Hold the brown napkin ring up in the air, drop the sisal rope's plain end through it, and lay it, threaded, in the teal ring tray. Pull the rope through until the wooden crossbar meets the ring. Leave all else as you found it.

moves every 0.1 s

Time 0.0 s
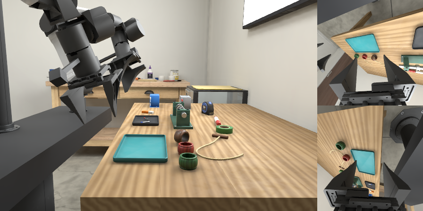C509 R469533387530592524405527516075 L470524464524588459530533589075

hold
R504500501501501500500 L503500499500501500500
R509500504502502500500 L508501497501502499500
R519499507504505501500 L515502492502505498500
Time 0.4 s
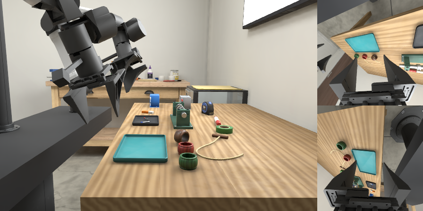C509 R470533387530592525405526518075 L471524464524588459531533589075

R529499510506508502500 L524503488504507496500
R539499513508510502500 L534505484505509495500
R548500518509512502500 L542506481506511494500
R553502520510514502500 L545509480507512493500
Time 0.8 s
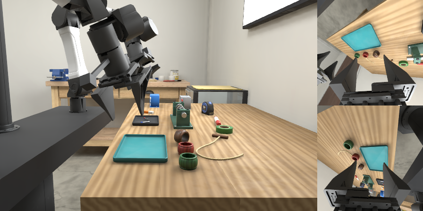C509 R486533393532590530408521534075 L484525457525589462545524586075

R553506519511514502484 L544512480507513493500
R552509518511514503500 L543517480507512493500
R552511517510514503463 L543522479506512494500
R551515516510514502500 L543526480506512494500
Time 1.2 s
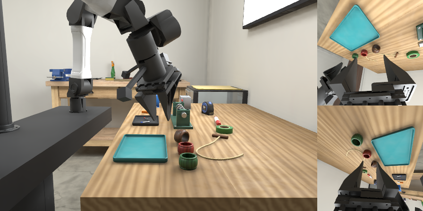C509 R504535399534587536415513551038 L499531450526590466558514580075

R548519516510513502500 L542529481506511494500
R544521515509512502500 L539529482506510494500
R540520515508511502500 L534526483505509495500
R532517512507509502500 L526520487503507496500
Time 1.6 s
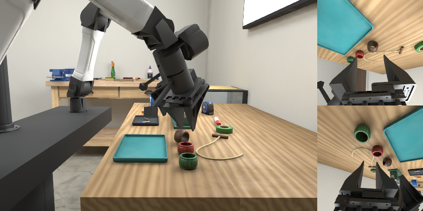C509 R523543405539583540425503566034 L514542443528591469570503572075

R523512509505506501500 L519514491502505497500
R513507505503503501500 L511508495502503498500
R507504503 L506504498501502499500
hold
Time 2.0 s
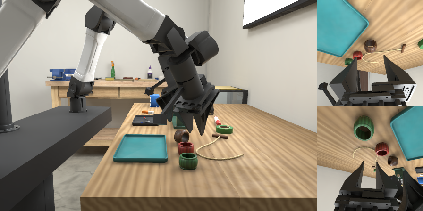C509 R527546407539582541427500569034 L518545441529591469572500569075

hold
L501500499500500500496
L502504499500501500500
L502509500500503500496
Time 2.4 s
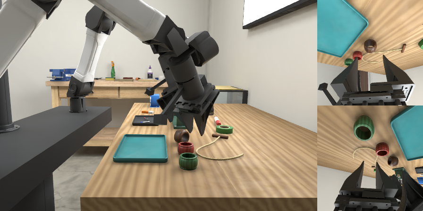C509 R527546407539582541427500569034 L518546441528591469573500568067

L503517499500506500500
L505524498500507500497
L506527497500507500500
L506527496500506499500
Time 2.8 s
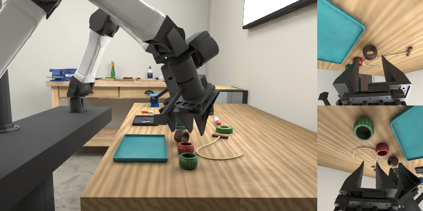C509 R527546407539582541427500569034 L520555440526591467578500562064

L505525495
L504521496500502500500
L503515497
L502509497499501500497
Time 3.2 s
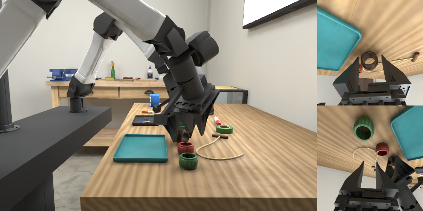C509 R527546407539582541427500569034 L521562439525591467580500560064

L501504498499500500497
hold
L500501499500500500500
L500501499500500500480
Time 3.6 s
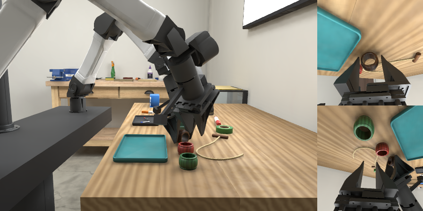C509 R527546407539582541427500569034 L521562439525591466580500560050

hold
hold
hold
L501501500500500500494
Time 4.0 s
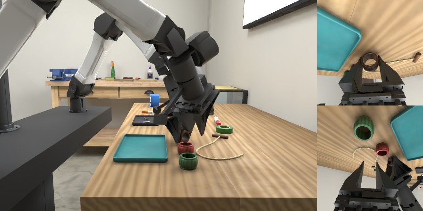C509 R527546407539582541427500569034 L521562439525591466580500560045

hold
hold
R500500501 L500494499
R501501503 L499488499
R502502505 L497479500499497503500
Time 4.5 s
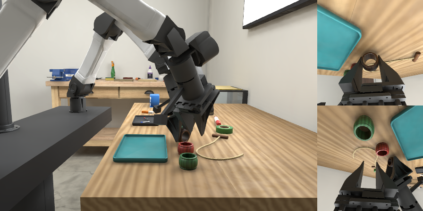C509 R527546407539582541427500569034 L521560439525591466580500560045

R503503507 L495473500499494507500
R504504510 L490471499498488514500
R505505511 L485473500497483520500
R506505512500499500500 L483476500497479524500
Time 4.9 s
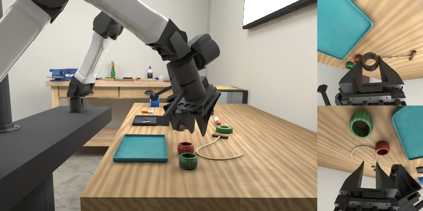C509 R529547411539582542427500569034 L518550439515593467570514570045

R506504512 L481478500496477526500
R505504511 L481479500496476527500
R503505511 L483477499496475527500
R502505511 L485478498496475526500
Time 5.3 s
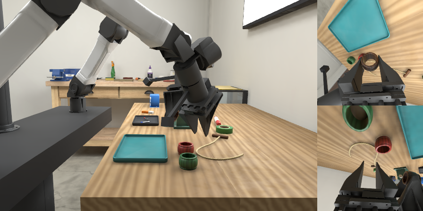C509 R531548415540582542427500568034 L510542439491593465536536586045

R502506511500499501500 L485479498496475526500
R503506511 L485481498496476526500
R503506511500499500500 L485483499496476526500
R503505512 L485486498496476527500
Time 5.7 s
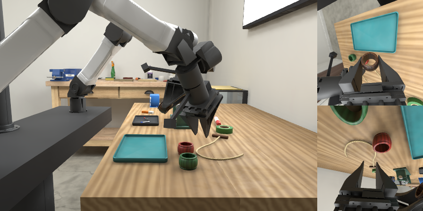C509 R533550419539582543426500567034 L504535439473585455493545589045

R503505512 L486488498496476527500
R504505512 L487489498496476527500
R504507512500499500500 L486489498496476527500
R505513513 L486488498496475527500
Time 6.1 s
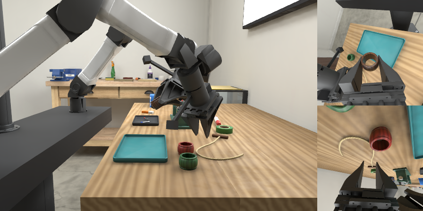C509 R534552424539582543426500567034 L499531438462571440451539578045

R505519514499500500497 L487487499496476527500
R504523514 L487487498496476527500
R503523512500500500500 L487487498496476527500
R503521508 L488487498496477525500
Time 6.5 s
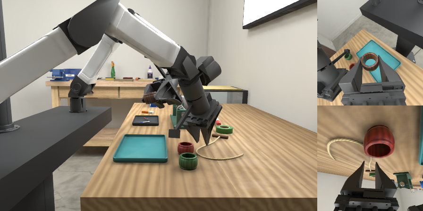C509 R535560429538582543425500566031 L494526437461554425419519555045

R503516505 L491489499496480522500
R502511503 L494492500497486516500
R502511503 L496495500498492510500
hold
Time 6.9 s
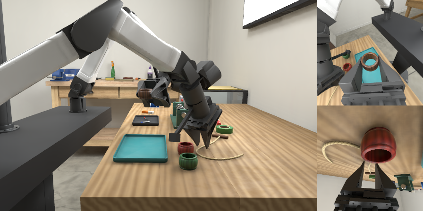C509 R536562430538582542426500567031 L491523437466543416407501538045

L499499500
hold
hold
R503510503500499499469
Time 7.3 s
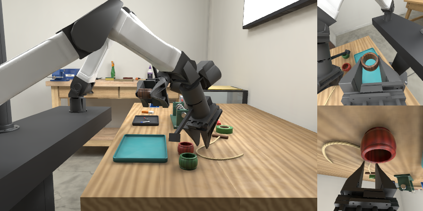C509 R536563430538582542426500567031 L491524437466542416407500537045

hold
hold
R499509503
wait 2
R498507503
R498504503
R498498502502500501500
R498492502
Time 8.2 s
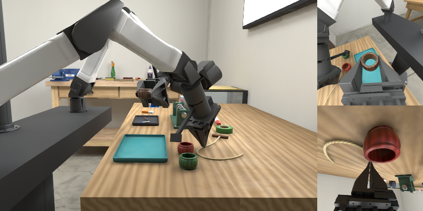C509 R537562429539582542426501567002 L491524437466542416407500537045

R496482502503502502500
R496472501504503501500
R496463501506505501500
R495459501506506502500
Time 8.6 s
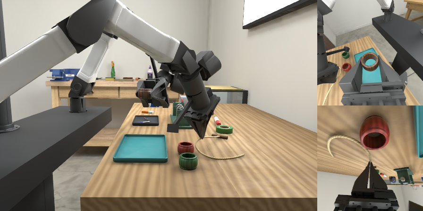C509 R535553429539581544429496570002 L491524437466542416407500537045

R493454499507507503500
R491449495508509504500
R490443495510510504500
R490441496511511504500
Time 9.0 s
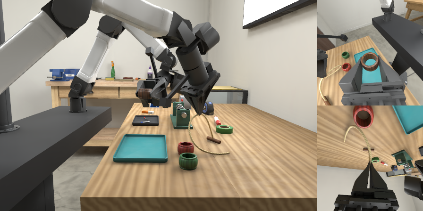C509 R533537429541578548436487576002 L491524437466542416407500537045

R490442497511511505500
R491444497511511505500
R489446497511511504500
R487446497510511504500
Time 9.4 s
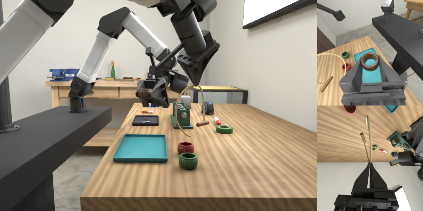C509 R529513427544572553450471582002 L491524437466542416407500537045

R484446496510511504500
R480447494510510504500
R475451492509509504500
R471454490508508504500
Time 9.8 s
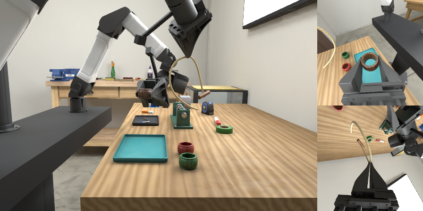C509 R522493425548568556463459583002 L491524437466542416407500537045

R469457487507508503500
R467461486507508503500
R467465485506507503500
R467469486506506503500
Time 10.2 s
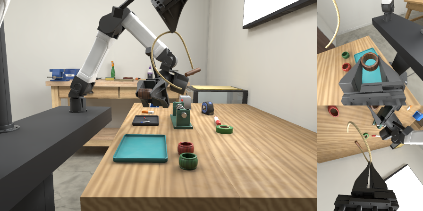C509 R510478421552564557473450582002 L491524437466542416407500537045

R470473489505505502500
R474477491504505502500
R478482492503504502500
R482486493502503502500
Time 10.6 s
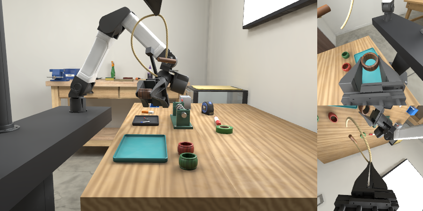C509 R500469417553562557479444580002 L491524437466542416407500537045

R486490495502502501500
R489493497502502501500
hold
R498498499500501500500
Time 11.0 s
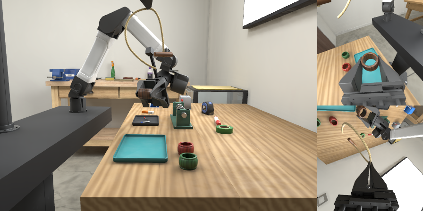C509 R496466416554562558481442579002 L491524437466542416407500537045

hold
hold
hold
hold
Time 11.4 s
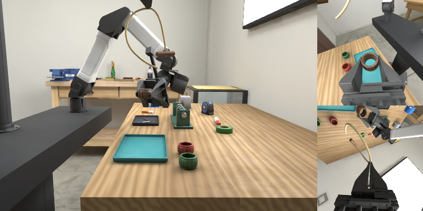C509 R496466416554562557481442580002 L491524437466542416407500537045

hold
hold
hold
hold
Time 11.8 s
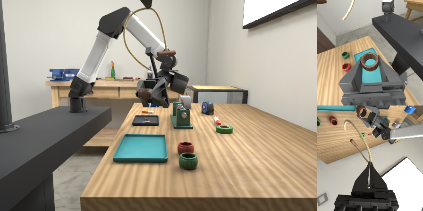C509 R496466416554562557481442580002 L491523437466542416407500537045

hold
hold
hold
hold
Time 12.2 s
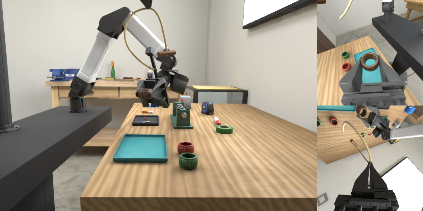C509 R496466416554562557481442580002 L491523437466542416407500537045

hold
hold
hold
hold
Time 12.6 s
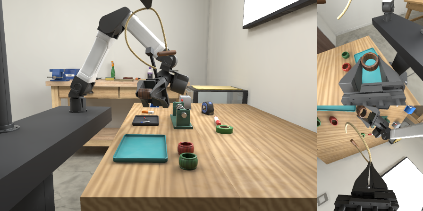C509 R496466416554562557481442580002 L491523437466542416407500537045

hold
hold
hold
hold
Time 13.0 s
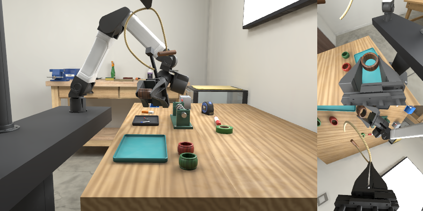C509 R496466416554562557481442580002 L491523437466542416407500537045

hold
hold
R499500501 L501498499500500498500
R499501502 L502498498501500495500
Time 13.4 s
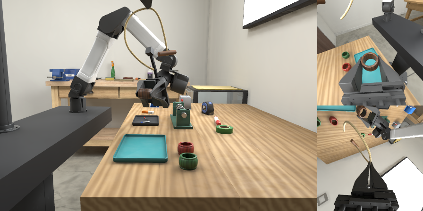C509 R496466416554562557481443580002 L491523437467543416407501537045

R498503503 L505499496502501491500
R498503505 L507499494504502487500
R497504508 L509499491505502483500
R496506510 L511498488505502479500
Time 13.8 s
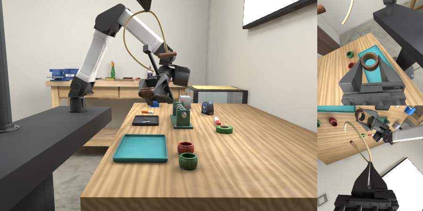C509 R495467418554562557481443580002 L493523435472551419409514539045

R495509511 L513498486506502474500
R494511511 L514497485506502471500
R493511511 L515497485506501470500
R493510511 L515497485505499471500
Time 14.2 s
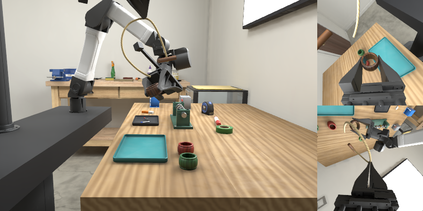C509 R493471422554562557481443580002 L498522430492564423420542544045

R494508510 L514497486503498473500
R495506509 L512497488502498476500
R496505507 L509497490501498481500
R498504505 L507497492501498485500
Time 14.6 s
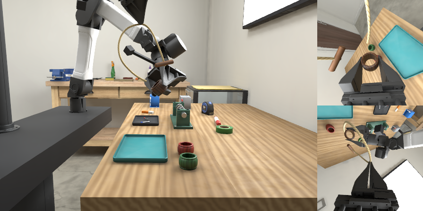C509 R491474425554562557481443580002 L503521425514565425437564544045

R499503504 L505498495500499489500
R500501503 L504499496500499492500
R500500502
hold
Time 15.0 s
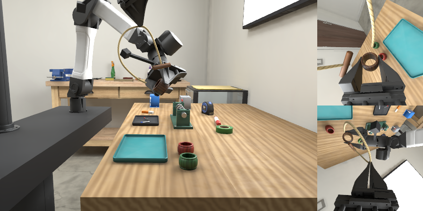C509 R490475426554562557481443580002 L504521423522563426443570543045

hold
hold
hold
hold
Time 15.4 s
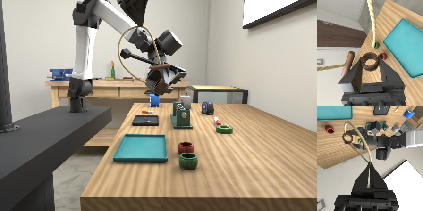C509 R490476426554562557481443580002 L504521423522563426443570543045

hold
hold
hold
hold
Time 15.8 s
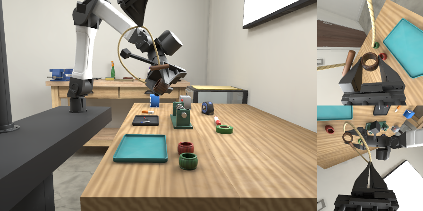C509 R490476426554562557481443580002 L504521423522563426443570543045

hold
hold
hold
hold
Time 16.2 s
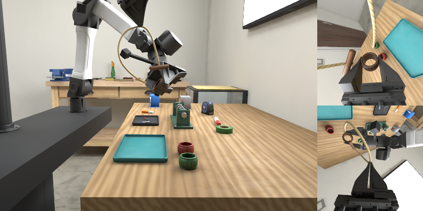C509 R490476426554562557481443580002 L504521423522563426443570543045

hold
hold
hold
hold
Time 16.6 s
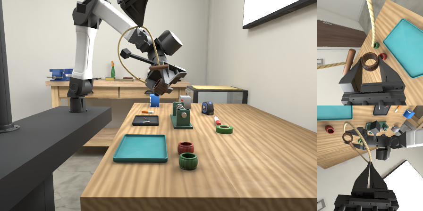C509 R490476426554562557481443580002 L504521423522563426443570543045

hold
hold
hold
hold
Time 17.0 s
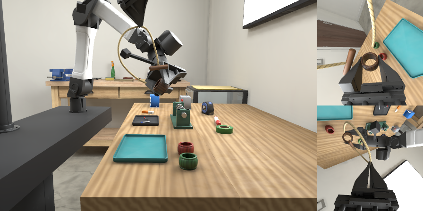C509 R490476426554562557481443580002 L504521423522563426443570543045

hold
hold
hold
hold
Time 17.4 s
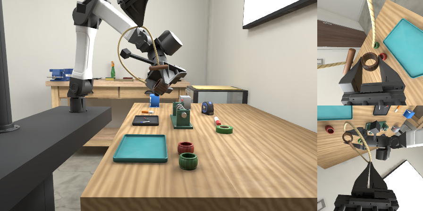C509 R490476426554562557481443580002 L504521423522563426443570543045

hold
hold
hold
hold
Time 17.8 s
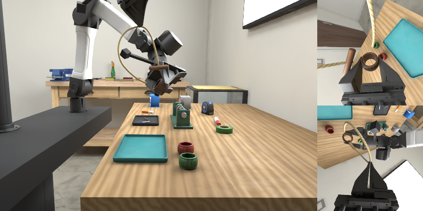C509 R490476426554562557481443580002 L504521423522563426443570543045

hold
hold
hold
hold
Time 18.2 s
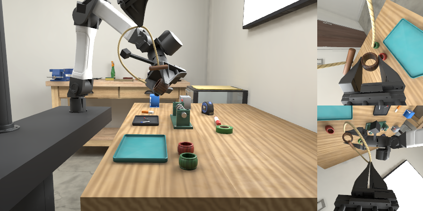C509 R490476426554562557481443580002 L504521423522563426443570543045

hold
hold
hold
hold
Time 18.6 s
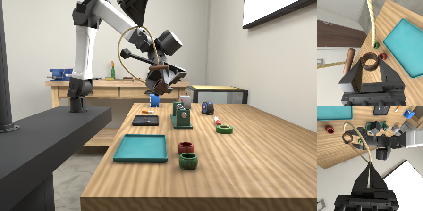C509 R490476426554562557481443580002 L504521423522563426443570543045

hold
hold
hold
hold
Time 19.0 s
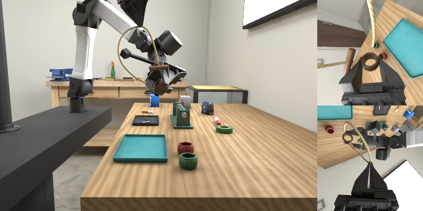C509 R490476426554562557481443580002 L504521423522563426443570543045

hold
R502498500 L501499499498498499500
R503499500 L502499498495496499500
R504500500 L503499496491493498500
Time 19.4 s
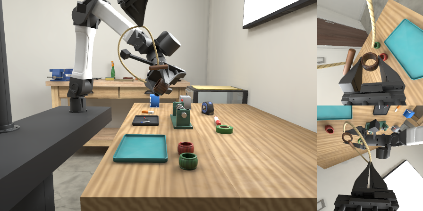C509 R491476426554562557482443580002 L505521423526560424443572538045

R505501500 L504498494487491497500
R506501500 L505497494483488497500
R507501500 L505496493481486496500
R506500499 L505495494481487496500
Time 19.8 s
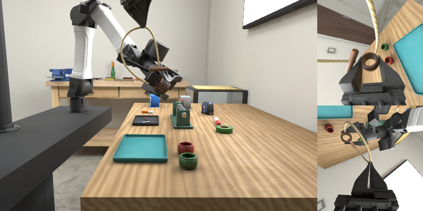C509 R493476426554562557482443580002 L507521420541542419442580512045

R506500499 L504495495483488496500
R505500500 L503497496487491498500
R504500500 L501498498491494499500
L501499499
